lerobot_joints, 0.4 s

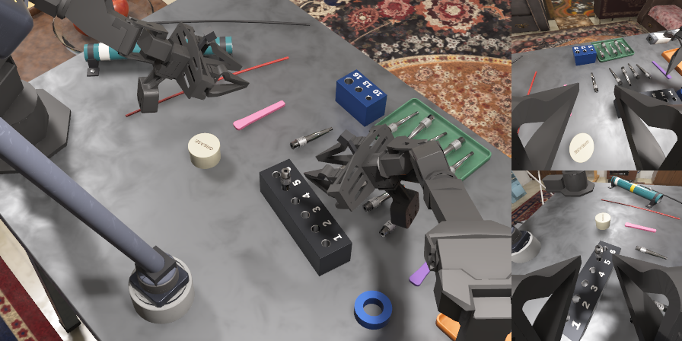R joints 42 1 121 69 48 77, 270 -93 148, -15 80 -58, 98 18 -1, 37. L joints 69 -8 119 127 -34 75, 301 103 200, 65 -45 -61, -52 -85 6, 42. Camera -340 -557 1109, 44 44 -78, 67 -74 -3
{"right_j1.pos": 41.7, "right_j2.pos": 1.5, "right_j3.pos": 120.5, "right_j4.pos": 68.6, "right_j5.pos": 48.3, "right_j6.pos": 77.1, "right_grip.pos": 56, "left_j1.pos": 68.6, "left_j2.pos": -8.1, "left_j3.pos": 119.3, "left_j4.pos": 127.3, "left_j5.pos": -33.8, "left_j6.pos": 74.7, "left_grip.pos": 64}

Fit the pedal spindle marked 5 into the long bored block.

{"right_j1.pos": 37.7, "right_j2.pos": -3.2, "right_j3.pos": 120.7, "right_j4.pos": 64.1, "right_j5.pos": 53.4, "right_j6.pos": 80.4, "right_grip.pos": 56, "left_j1.pos": 68.6, "left_j2.pos": -8.1, "left_j3.pos": 119.3, "left_j4.pos": 127.2, "left_j5.pos": -33.8, "left_j6.pos": 74.7, "left_grip.pos": 63}
